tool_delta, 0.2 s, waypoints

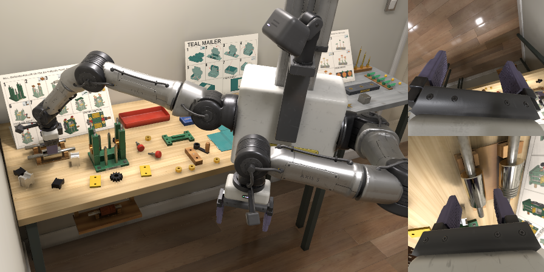R -528 967 1381, -9 98 19, -44 -21 87, 58. L 136 684 727, 0 100 0, -98 0 17, 94. Base. Camera 1043, 4 54 84, 100 -7 0

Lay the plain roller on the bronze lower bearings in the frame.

R501499522500500500500 L500499500 B500500500
